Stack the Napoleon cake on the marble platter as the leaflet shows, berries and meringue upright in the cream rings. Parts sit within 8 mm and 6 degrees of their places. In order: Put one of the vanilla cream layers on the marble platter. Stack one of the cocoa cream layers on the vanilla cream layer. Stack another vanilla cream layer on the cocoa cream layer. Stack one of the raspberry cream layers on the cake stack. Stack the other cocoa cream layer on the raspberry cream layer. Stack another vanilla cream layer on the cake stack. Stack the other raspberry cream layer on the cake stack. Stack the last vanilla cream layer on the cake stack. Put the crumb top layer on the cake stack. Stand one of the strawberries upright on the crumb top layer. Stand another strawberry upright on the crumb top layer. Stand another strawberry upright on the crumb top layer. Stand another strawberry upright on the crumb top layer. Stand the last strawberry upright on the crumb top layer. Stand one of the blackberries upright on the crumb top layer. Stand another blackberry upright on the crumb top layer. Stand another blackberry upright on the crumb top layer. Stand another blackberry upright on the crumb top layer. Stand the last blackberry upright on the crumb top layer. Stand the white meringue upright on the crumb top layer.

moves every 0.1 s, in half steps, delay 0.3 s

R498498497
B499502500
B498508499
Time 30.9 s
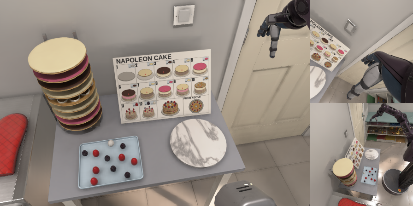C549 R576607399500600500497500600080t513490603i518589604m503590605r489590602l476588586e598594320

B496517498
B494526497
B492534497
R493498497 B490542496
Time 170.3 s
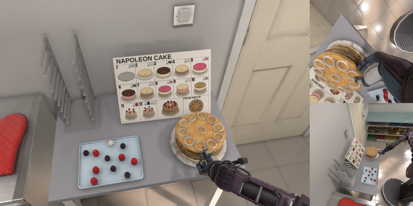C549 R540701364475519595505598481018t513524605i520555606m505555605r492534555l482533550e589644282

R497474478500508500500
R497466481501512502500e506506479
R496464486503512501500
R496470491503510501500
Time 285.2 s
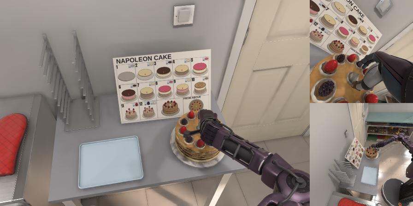C549 R541692392503597525510474596047t512509605i520569605m505569605r491533555l482533550e577642305

R538408467475500502500i500506499e508450476
R537420468475500502500
R528436474479498502500
R519456482486498500500
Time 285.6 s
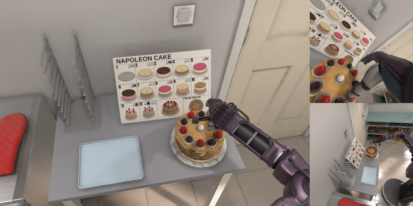C549 R546675388501599515510485598080t512490603i520587605m505588605r491533555l482533550e579635301

R509472489490500499500
R503486493
R499494498
R499498498500500500500
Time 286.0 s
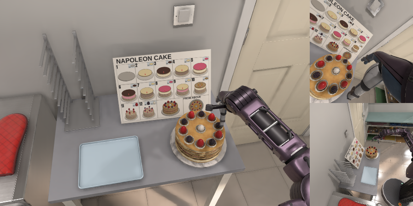C549 R552664382500600502510498600080t512489603i520589604m505589605r491533555l482533550e579629298

R497500499
hold
hold
hold
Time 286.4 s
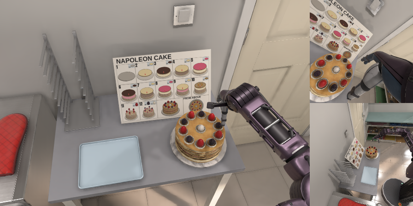C549 R552663382500600500510500600080t512489603i520589604m505589605r491533555l482533550e579628298

hold
hold
hold
hold
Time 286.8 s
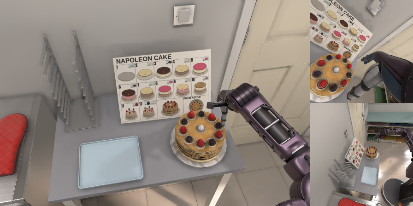C549 R552663382500600500510500600080t512489603i520589604m505589605r491533555l482533550e579628298

hold
hold
hold
hold
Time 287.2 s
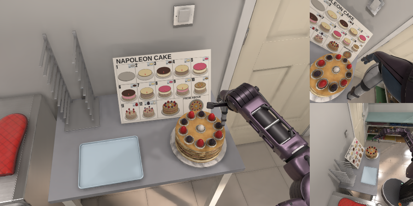C549 R552663382500600500510500600080t512489603i520589604m505589605r491533555l482533550e579628298

done
